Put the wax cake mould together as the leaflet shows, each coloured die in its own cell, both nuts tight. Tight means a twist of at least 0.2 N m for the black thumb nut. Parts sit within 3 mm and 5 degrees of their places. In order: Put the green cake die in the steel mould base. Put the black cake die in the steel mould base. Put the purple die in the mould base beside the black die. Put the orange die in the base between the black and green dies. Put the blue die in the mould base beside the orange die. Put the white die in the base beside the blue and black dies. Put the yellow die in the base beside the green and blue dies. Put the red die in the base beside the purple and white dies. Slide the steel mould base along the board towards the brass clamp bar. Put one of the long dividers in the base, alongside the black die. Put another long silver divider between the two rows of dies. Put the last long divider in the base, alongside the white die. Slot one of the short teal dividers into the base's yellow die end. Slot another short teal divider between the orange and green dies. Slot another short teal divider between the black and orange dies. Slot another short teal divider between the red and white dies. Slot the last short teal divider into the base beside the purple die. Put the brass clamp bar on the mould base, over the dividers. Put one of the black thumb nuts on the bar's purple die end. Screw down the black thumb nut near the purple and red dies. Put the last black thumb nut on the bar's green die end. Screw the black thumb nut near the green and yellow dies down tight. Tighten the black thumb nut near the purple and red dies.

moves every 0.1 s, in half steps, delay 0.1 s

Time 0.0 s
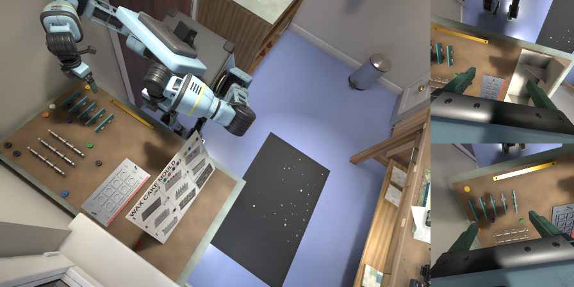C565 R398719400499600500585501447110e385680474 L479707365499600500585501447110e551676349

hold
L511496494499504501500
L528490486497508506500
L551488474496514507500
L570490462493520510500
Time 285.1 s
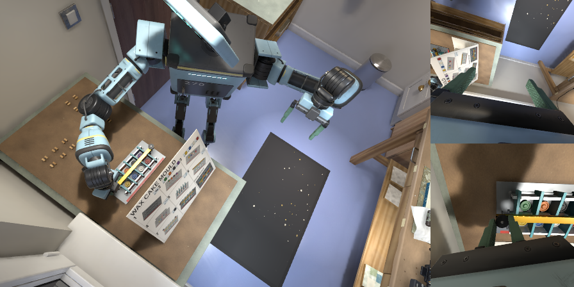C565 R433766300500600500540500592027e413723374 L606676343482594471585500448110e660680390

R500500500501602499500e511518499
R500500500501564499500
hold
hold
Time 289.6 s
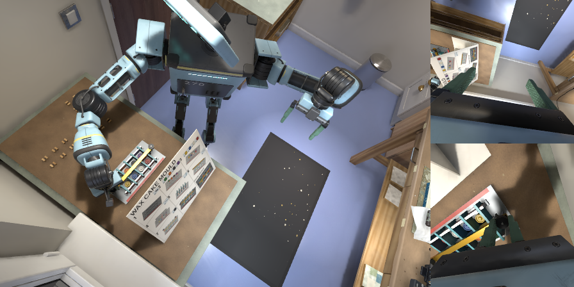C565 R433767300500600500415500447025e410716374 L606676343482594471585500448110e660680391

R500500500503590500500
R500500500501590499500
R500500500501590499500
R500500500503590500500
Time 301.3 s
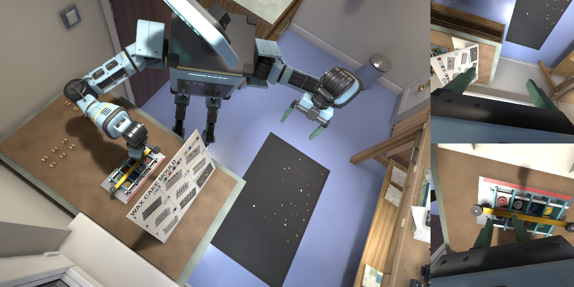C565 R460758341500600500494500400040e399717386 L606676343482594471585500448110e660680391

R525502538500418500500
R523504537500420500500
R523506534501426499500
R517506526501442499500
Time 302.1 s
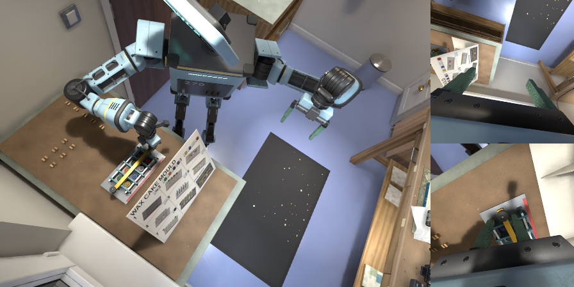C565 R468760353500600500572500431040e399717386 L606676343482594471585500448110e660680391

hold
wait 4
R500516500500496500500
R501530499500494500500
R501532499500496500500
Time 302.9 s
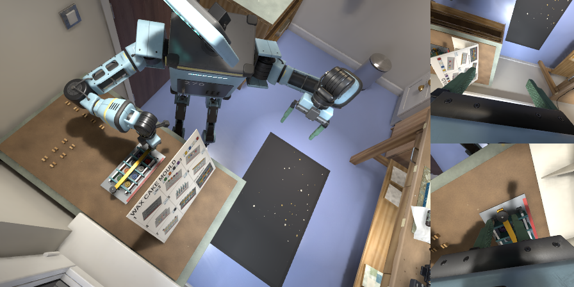C565 R468761353500600500573500432040e399718387 L606676343482594471585500448110e660680391

R500526500
hold
R500504500
hold
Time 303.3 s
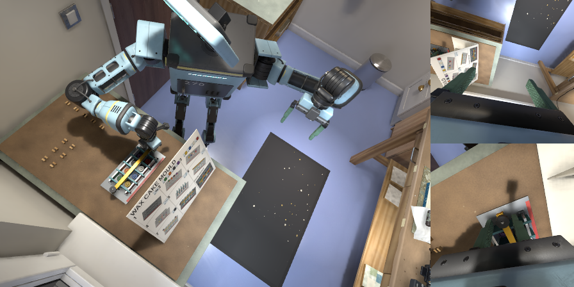C565 R468767353500600500574500433040e399720387 L606676343482594471585500448110e660680391

R500500500500500500475
hold
hold
hold
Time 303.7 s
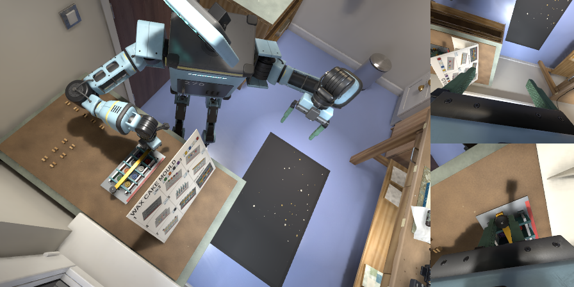C565 R468767353500600500574500433027e399720387 L606676343482594471585500448110e660680391

hold
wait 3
R500500500500546500500
R500500500500590500500
R500500500500606500500
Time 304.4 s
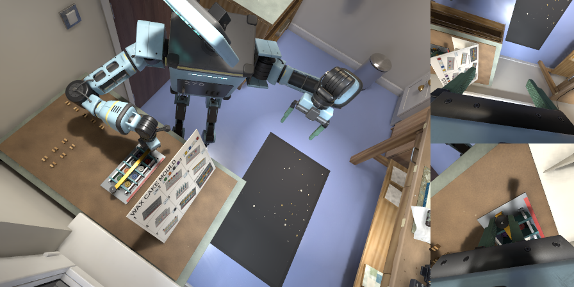C565 R468767353500600500557500418027e399720388 L606676343482594471585500448110e660680391

R500500500501608501500
R500500500501608501500
R501500499501608501500e503506500
R501500499501608501500
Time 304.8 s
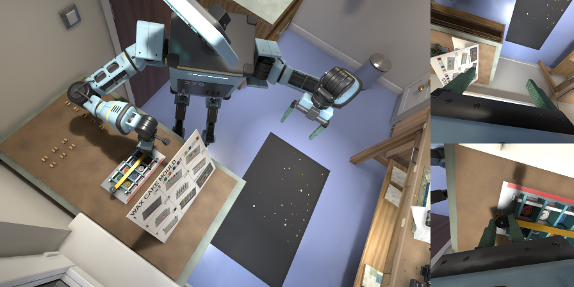C565 R468767353500600500480500402027e400723388 L606676343482594471585500448110e660680391

R500500497500610500500
R500500497500610500500
R500500497499606501500
R500500497499596501500
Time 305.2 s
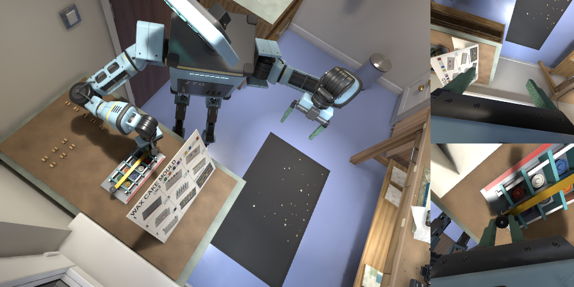C565 R468767353500600500415500447027e400725389 L606676343482594471585500448110e660680391

R498500496499584501500
R498500496499572501500e497488494
R498500496500560503500
R498498496501540501500
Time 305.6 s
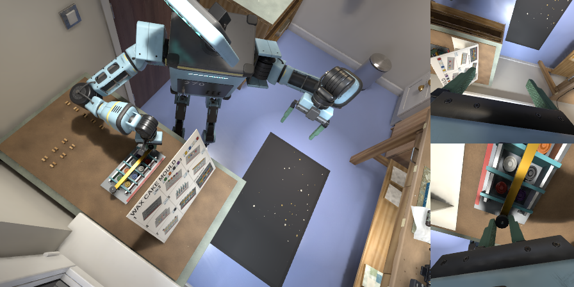C565 R468767353500600500400500504027e401726389 L606677343482594471585500448110e660680391

R498498496500524500500
R497498494499516501500
R497498494499514501500
R497498494499514501500
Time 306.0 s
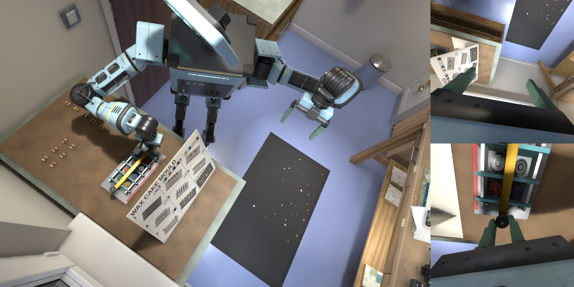C565 R468767353500600501402500521027e401726388 L606676343482594471585500448110e660680390

R497498494499516501500
R496498496499524501500
R496498496499534501500
R496498496499538501500e500496500
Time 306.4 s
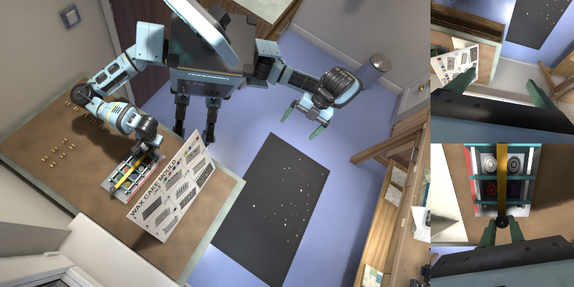C565 R468767353501600501407500536027e401727389 L606676343482594471585500448110e660680390

R496498496499536501500
R496498496499528501500
R497498497499518501500
R497498497499514501500
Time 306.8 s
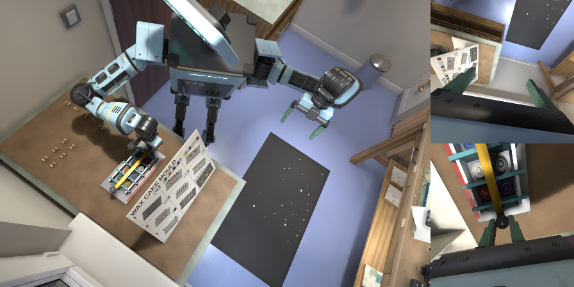C565 R468767353501600500417500556027e401727389 L606676343482594471585500448110e660680391

R499498499499512501500
R499498499501512501500
R497498500501514501500
R499498499500524500500e496490499
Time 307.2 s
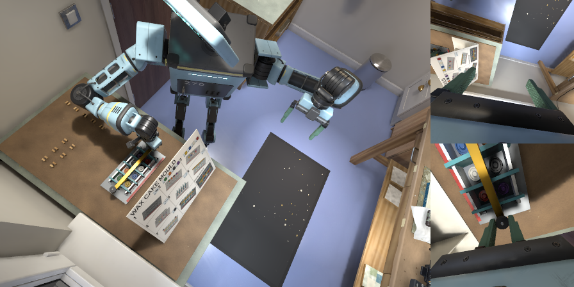C565 R468767353500600500423500564026e401727389 L606676343482594471585500448110e660680391

R500498500499530501500e493482496
R499500501500520500500
hold
R500500500500502500500
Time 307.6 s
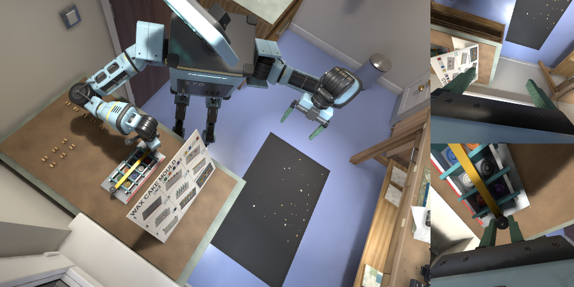C565 R468767353500600500434500575025e400725388 L606676343482594471585500448110e660680391

hold
hold
R500500500500516500500
R500500500500528500500
R500500500500534500500
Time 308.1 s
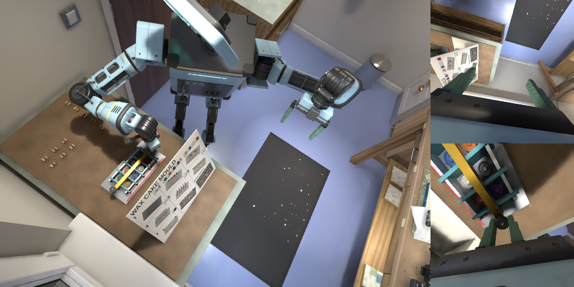C565 R468767353500600500440500580025e400725389 L606676343482594471585500448110e660680391

R500500500500532500500
R500500500500520500500
hold
hold
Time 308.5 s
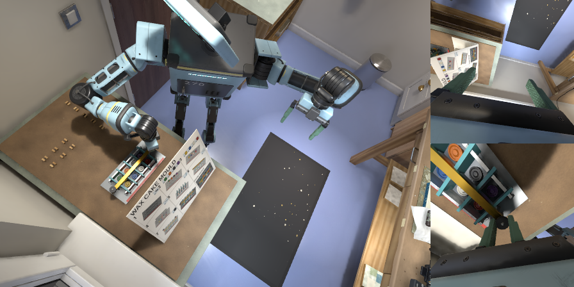C565 R468767353500600500454500589025e401726389 L606676343482594471585500448110e660680391

R500500500500512500500
R500500500500522500500
R500500500500526500500
R500500500501524501500
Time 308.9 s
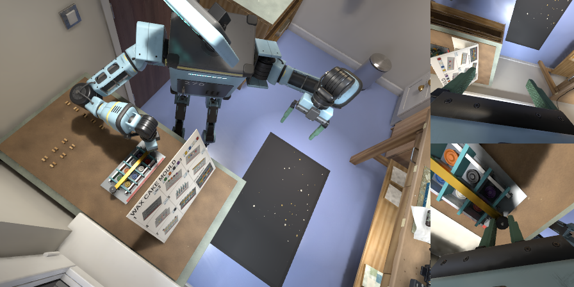C565 R468767353500600500463500593025e401726389 L606676343482594471585500448110e660680391

R500500500500514500500
R500500500500506500500
hold
hold
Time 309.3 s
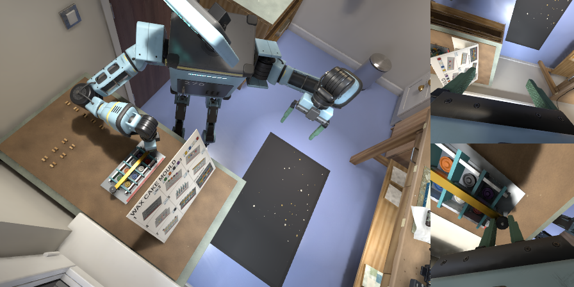C565 R468767353500600500471500596025e401727389 L606676343482594471585500448110e660680391

R500500500500510500500
R500500500500516500500
R500500500500520500500
R500500500500520500500
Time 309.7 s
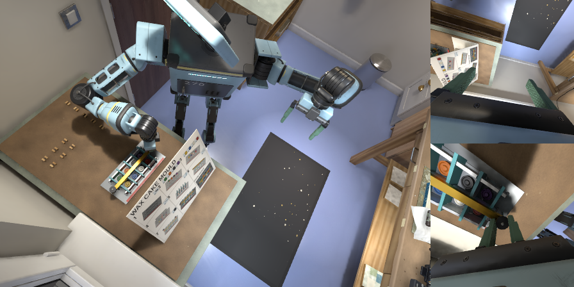C565 R468767353500600500478500598025e401727389 L606676343482594471585500448110e660680391

hold
hold
R501500499500508500500
R501500499500514500500
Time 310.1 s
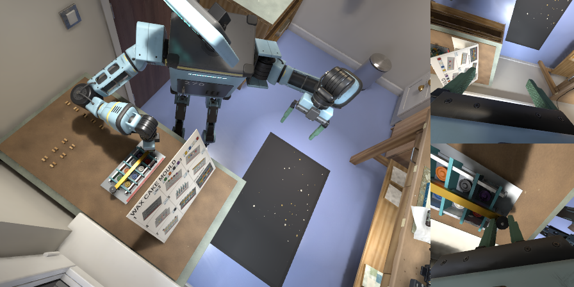C565 R468767353500600500485500599025e401727389 L606676343482594471585500448110e660680391

R501500499500518500500
R501500499500516500500
R501500499500510500500
hold
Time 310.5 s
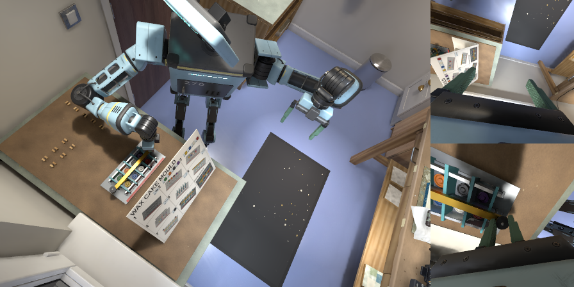C565 R468767353500600500495500600025e401728389 L606676343482594471585500448110e660680391

hold
R501500499500502500511
hold
hold
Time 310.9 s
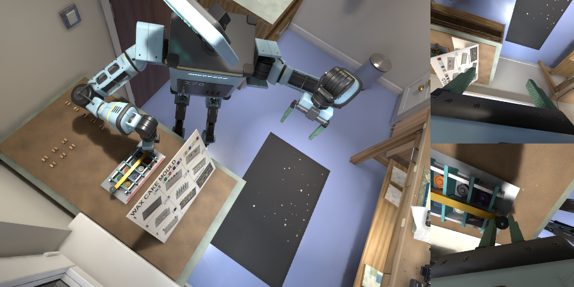C565 R468767353500600500496500600033e401728389 L606676343482594471585500448110e660680391

hold
R499486501
R499464501e497474489
R500440500500500500539e492448479
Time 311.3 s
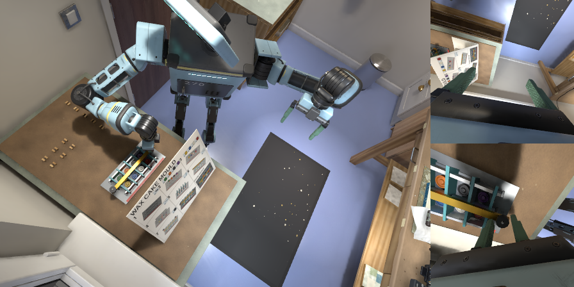C565 R468765353500600500497500600036e401727389 L606676343482594471585500448110e660680391

R501420499e490426475
R500410500e492414476
R500408500e492410482
R501424501e494422489
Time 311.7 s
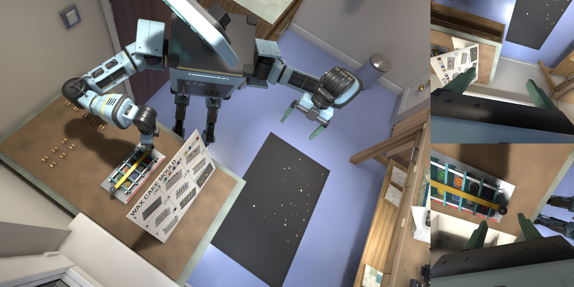C565 R468747353500600500497500600073e399713384 L606676343482594471585500448110e660680391

R500446500e496440496
R500468500e499464499
hold
R500498500
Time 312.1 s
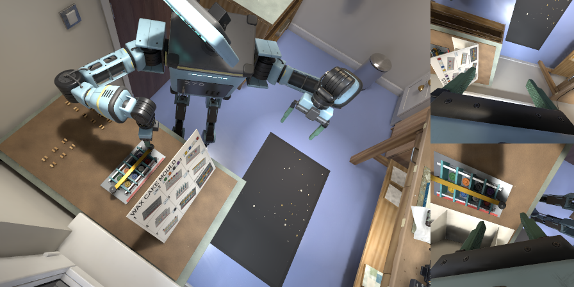C565 R468736353500600500497500600075e399699383 L606676343482594471585500448110e660680391

hold
hold
hold
hold
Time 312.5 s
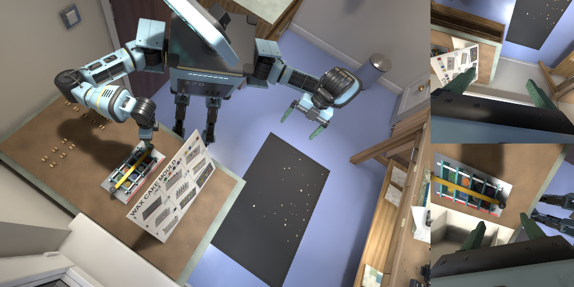C565 R468737353500600500497500600075e399699383 L606676343482594471585500448110e660680391

hold
hold
hold
hold
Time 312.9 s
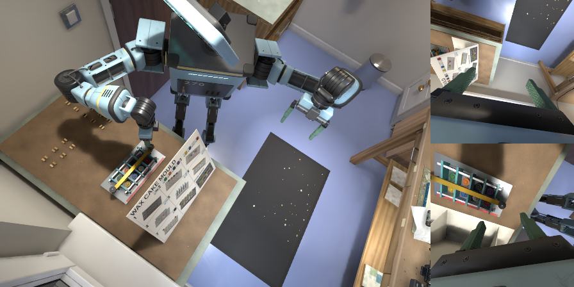C565 R468737353500600500497500600075e399699383 L606676343482594471585500448110e660680391

done
